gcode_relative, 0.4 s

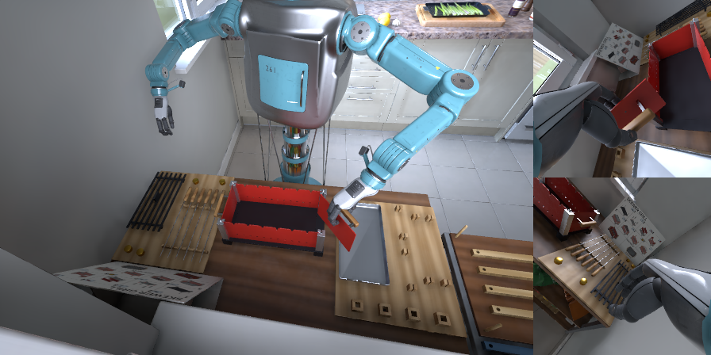R 378 -401 237, 0 0 -100, 91 42 0, 26, tips 15 26 124, 22 68 126, 4 67 126. L 464 372 248, 1 0 -100, -85 52 -1, 39, tips 15 -20 124, 21 -73 125, 4 -74 126. Base. Camera 908 430 921, -53 -37 -76, -49 87 -8

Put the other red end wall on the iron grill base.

T1 G91 G1 X0.0 Y0.0 Z0.0 A0.0 B0.0 C0.0 S26.3
T2 G91 G1 X-22.9 Y-21.0 Z-0.2 A0.1 B0.1 C-15.5 S24.5
